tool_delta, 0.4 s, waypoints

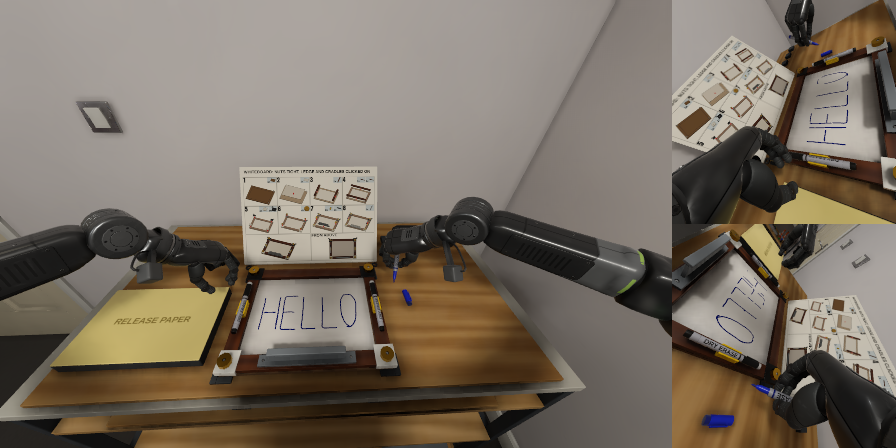R 162 420 415, 9 95 30, -95 0 30, 6, tips 15 36 124, 23 57 125, 7 57 125, -10 43 56, -22 42 51. L -263 419 342, 0 100 0, -73 0 -69, 26, tips 15 -26 124, 23 -67 125, 6 -68 125, -10 -40 66, -21 -39 59. Base. Head -8 30. Camera 535, 1 58 81, 100 -1 0

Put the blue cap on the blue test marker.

R467395500507523533494t503522491i498488495m499490495r500500500l500500500 L582399501501500521501t500500500i500500500m500500500r500500499l500500500 B500500500 E500500
